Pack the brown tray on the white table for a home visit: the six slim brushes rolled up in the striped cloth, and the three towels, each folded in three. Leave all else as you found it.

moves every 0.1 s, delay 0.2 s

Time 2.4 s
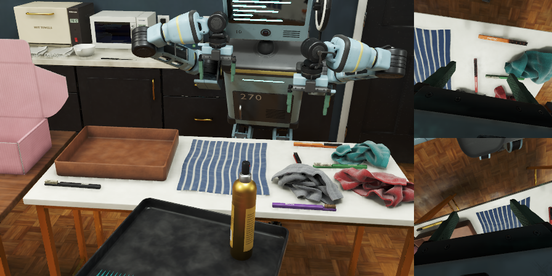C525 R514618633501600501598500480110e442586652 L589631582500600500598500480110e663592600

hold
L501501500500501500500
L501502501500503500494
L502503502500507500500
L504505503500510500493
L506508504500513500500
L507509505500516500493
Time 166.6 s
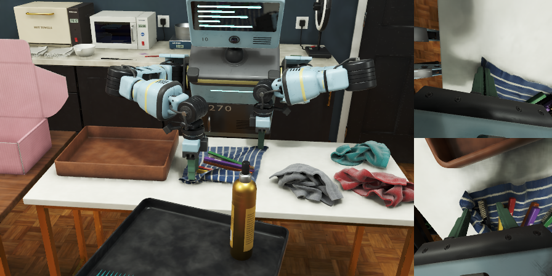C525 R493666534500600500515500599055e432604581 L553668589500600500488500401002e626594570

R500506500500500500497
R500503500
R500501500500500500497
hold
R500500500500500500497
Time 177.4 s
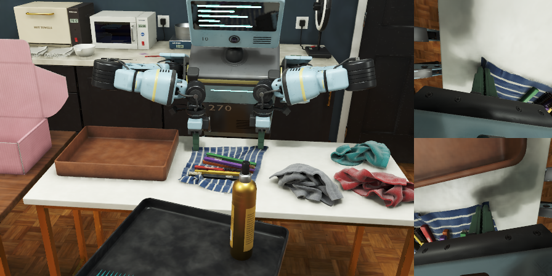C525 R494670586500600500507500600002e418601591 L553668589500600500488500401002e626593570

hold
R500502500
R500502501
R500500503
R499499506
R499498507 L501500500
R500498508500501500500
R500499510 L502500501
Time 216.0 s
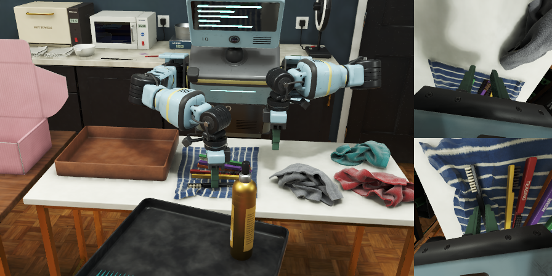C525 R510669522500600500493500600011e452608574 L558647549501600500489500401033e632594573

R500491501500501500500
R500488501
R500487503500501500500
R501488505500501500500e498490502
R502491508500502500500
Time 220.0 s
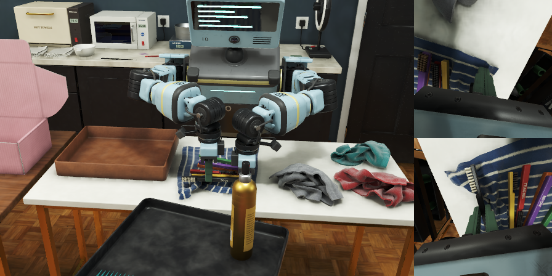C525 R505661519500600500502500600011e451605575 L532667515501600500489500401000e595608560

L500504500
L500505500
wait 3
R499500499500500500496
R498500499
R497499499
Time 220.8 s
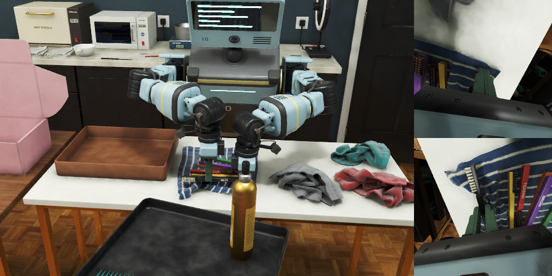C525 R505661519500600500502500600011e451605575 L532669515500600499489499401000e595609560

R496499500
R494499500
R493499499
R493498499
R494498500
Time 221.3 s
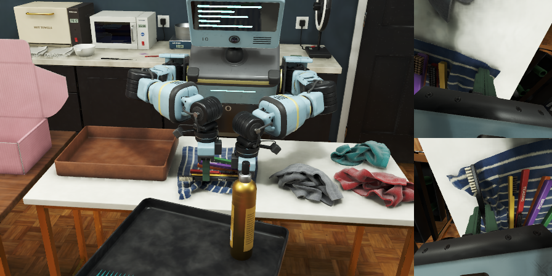C525 R503661519500600500502500600011e450604575 L532669515500600499489499401000e595609560

R494498500
R493499499
R493499499
R493499500
R493499499
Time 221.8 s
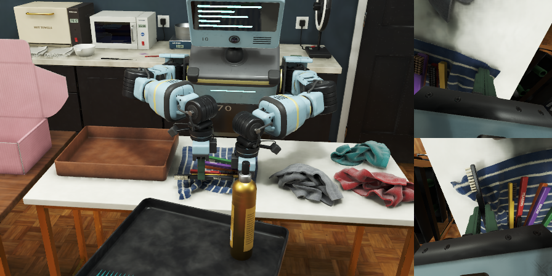C525 R499660519500600500502500600011e447604576 L532669515500600499489499401000e595609560

R493498499
R494499499
R496499500
R497500500
R498500499
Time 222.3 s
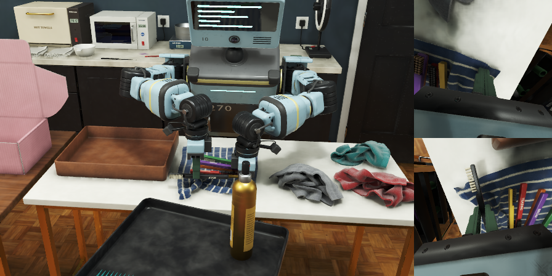C525 R496659519500600500502500600011e444604577 L532669515500600499489499401000e595609560

R498500499
hold
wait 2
R500499500
R500498500
R500496500
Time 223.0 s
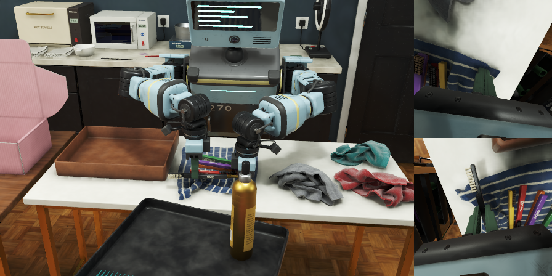C525 R495659519500600500502500600011e443604577 L532669515500600499489499401000e595609560

R500494501e502493500
R501491501
R501490501
R500490501500501500500
R500490501
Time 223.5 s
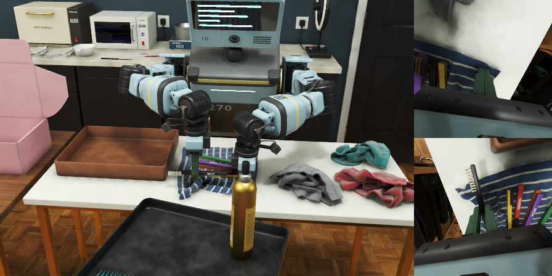C525 R495656520500600500502500600011e443602577 L532669515500600499489499401000e595609560

R500490502
R500490502
R500491501
R501493500
R501495500
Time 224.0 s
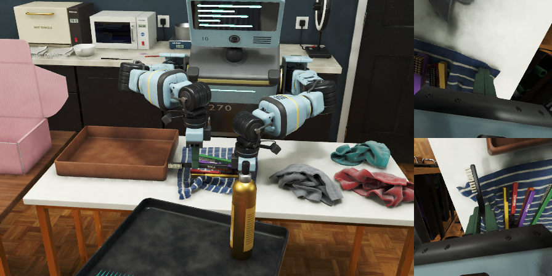C525 R495650521500600499503501600011e443599578 L532669515500600499489499401000e595609560

R500497500500501500500
hold
hold
hold
hold
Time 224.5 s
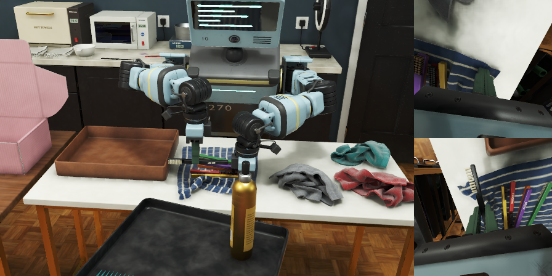C525 R495647521500600500504500600011e443598578 L532669515500600499489499401000e595609560

hold
R500501499
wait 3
R501501501 L501502500
R503502502 L501498500500500500507
R506502504 L501492500
R509503507 L502485500500500500509
R512504510500501500500 L504480502
R513505511 L505478503500500500506e506486502
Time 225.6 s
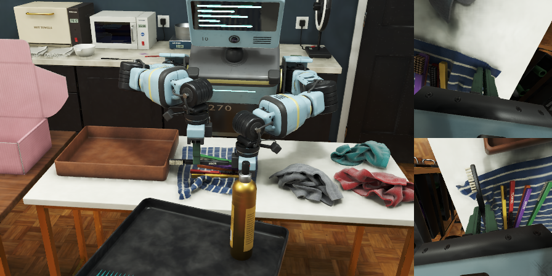C525 R496648522500600500504500600011e444598578 L532668515500600499489499401004e595608560

R514506511e503498500 L508479509e512484503
R513507511e503497500 L511482516501500500506
R512509510500501500500 L515486523
R511510510 L517489529500500500506
R511511510 L519491534
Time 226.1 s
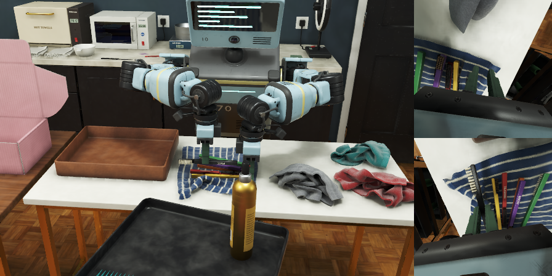C525 R503651527500600499505501600011e445598578 L536657519501600500489500401020e600601561

R511511510 L520491535500500500506
R510511509 L520492535e531492511
R510511508 L519493534501500500503e528491512
R508511508 L516493529e523492511
R506511506 L513495523
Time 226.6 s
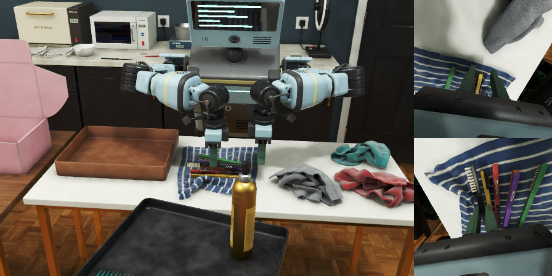C525 R509657533500600499506501600011e446600577 L546652536501600499489499401032e618597566

R504511504 L508497515
R503511502501501500500 L505499508
R501509500 L502499503
R500507500500500500500
R500505500
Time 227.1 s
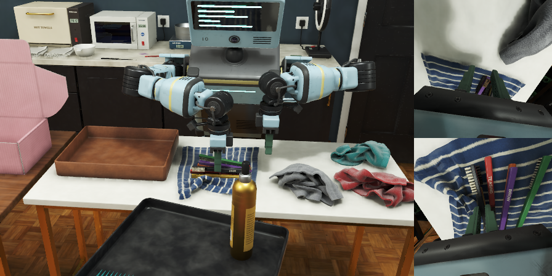C525 R512663535500600500506500600011e447602576 L553650547501600499489500401035e626595570

R500504500 L500500500
hold
hold
hold
hold
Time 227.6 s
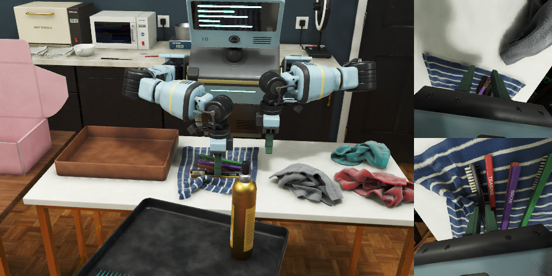C525 R512665535500600500506500600011e447604576 L553649547501600500489500401035e627595570

hold
R500499500
hold
R500499501
hold
R500500500
R500500500500500500511
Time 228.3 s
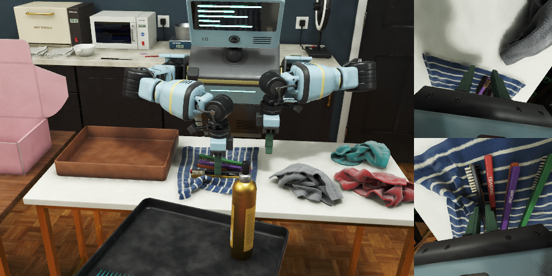C525 R512665536500600500506500600011e447604576 L553649547501600500489500401035e627595570

hold
R500500500
hold
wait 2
R500498500
R500495500
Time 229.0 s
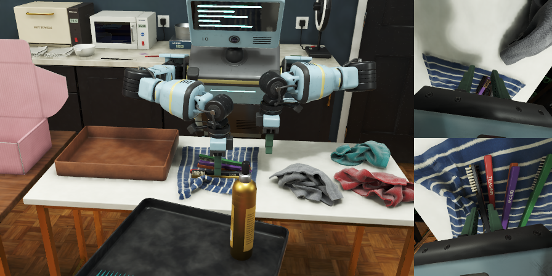C525 R512665536500600500506500600022e447604576 L553649547501600500489500401035e627595570

R499490500
R497486499 L499500501
R490484498e494490504 L496501502500501500500
R482483497500501500503e488490506 L492501504500502500500
R473484495e480492509 L489502506500503500500
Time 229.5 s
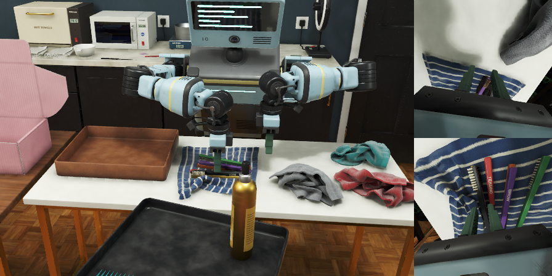C525 R512661535500600500506500600022e446602576 L553649547501600500489500401035e627595570

R467486494500501500503e477494510 L486502508500504500500
R461487493500501500500e476496510 L484503509500505500500
R459488493500501500500e474498512 L483503509500505500500
R460488493500502500500e476499512 L482504509500505500500
R463489493500502500503e480498511 L480504509500505500500
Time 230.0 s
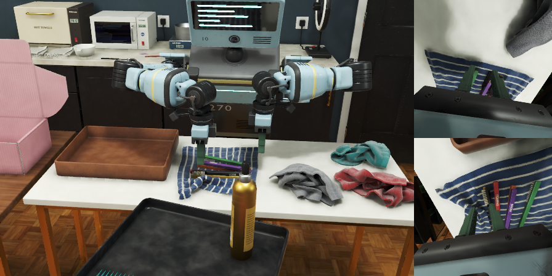C525 R497653533500600500508500600028e436598581 L547650551501600500483500401035e622594568

R471491494e485498509 L477505510500504500500
R478494496e490499506 L473506510500504500500
R488497498e495500503 L469507510500505501500
R494499499e498500501 L467508510500505501500
Re500499500 L469508509500504500500
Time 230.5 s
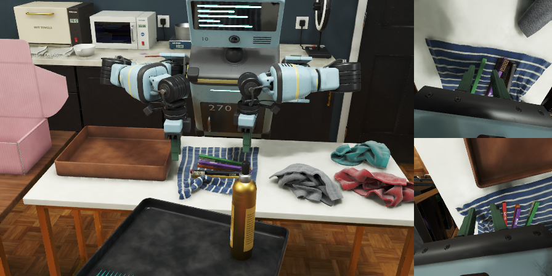C525 R479648530500600500510500599031e426597586 L535653556501600500475500403035e611594565

L473506508500503500500
L480505506500502500500
L488503504
L494501502
L498500500
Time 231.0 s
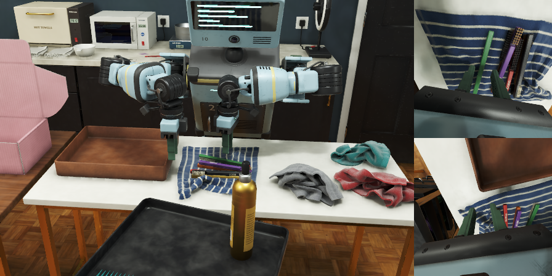C525 R478648530500600500510500599031e426597587 L520657561501600500468500405035e597596563

hold
hold
L500501500
L500503500500501500500
L500506500
L500508500
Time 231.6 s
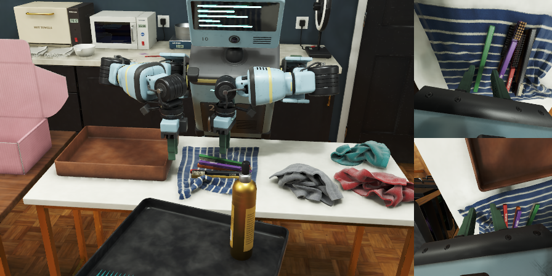C525 R478648530500600500510500599031e426597587 L518657561501600500468500405035e595596562

L501511500
L501513500500500500497
L500514500e499504499
L500513499e498504499
L500511500e498504499
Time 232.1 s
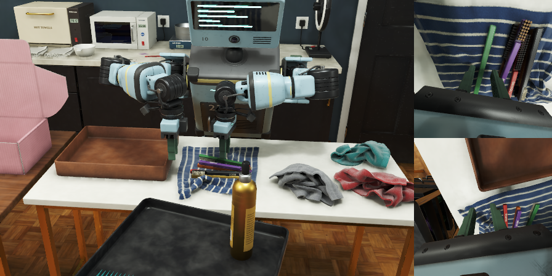C525 R478648530500600500510500599031e426597587 L519662561501600500467500406032e595599562

L500509500
L500507500
L500504500
L500502500
hold
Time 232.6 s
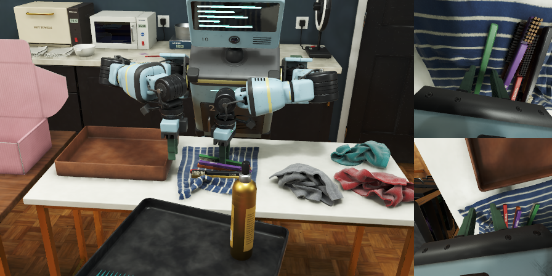C525 R478648530500600500510500599031e426597587 L519668561500600500467500406032e595601561

hold
hold
L500500500500500500497
hold
L500500500500500500497
hold
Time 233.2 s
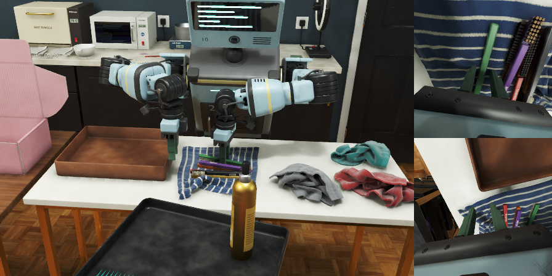C525 R478648530500600500510500599031e426597587 L518668561500600500467500406029e595601561

L500500500500500500497
hold
L500500500500500500497
hold
L500500500500500500497
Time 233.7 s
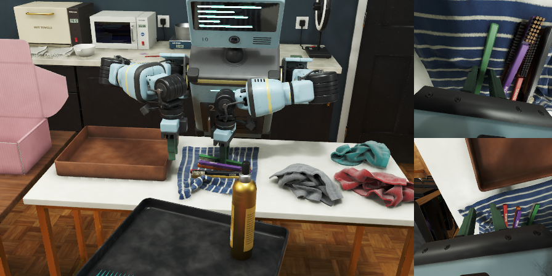C525 R478648530500600500510500599031e426597587 L518668561500600500467500406021e595601561

hold
L500500500500500500497
hold
L500500500500500500497
hold
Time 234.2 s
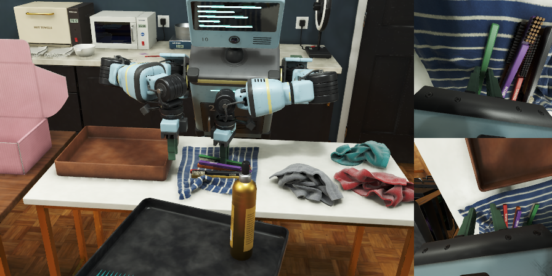C525 R478648530500600500510500599031e426597587 L518668561500600500467500406015e595601561

L500500500500500500497
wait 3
L500498500
L500494500500499500500
L500490499
L499487499500499500500
L499484498500498500500
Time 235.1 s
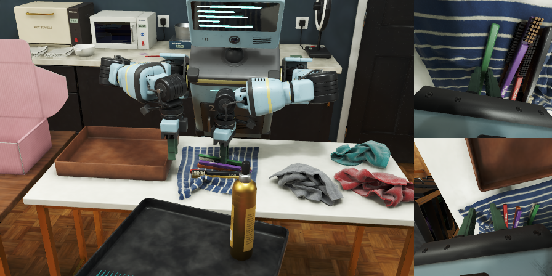C525 R478648530500600500510500599031e426597587 L519667561501600500468500405012e595601561

L499482496500497500500
L498484492500497500500
L497488488500496500500
L496494482500496500500e494496501
L495497478500495500500
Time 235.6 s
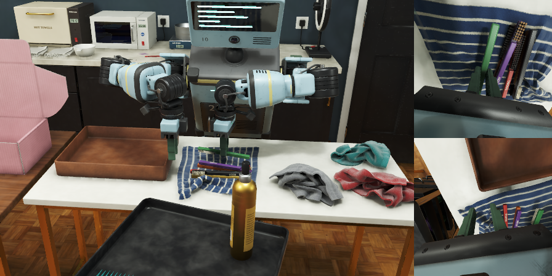C525 R478648530500600500510500599031e426597587 L518659559500600500471500404012e595597562

R500500500 L495499476500495500500
L495500476500495500500
L495502478500495500500
L496503482500496500500
L498505487499497500500
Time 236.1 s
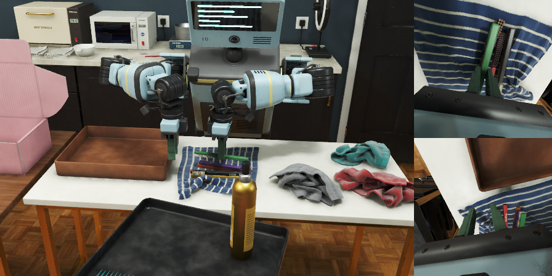C525 R478648530500600500510500599031e426597587 L515657548501600500480500402012e591598562

L499507491499498500500
L499509496
L499510499
L500510500
L500508500e499500500
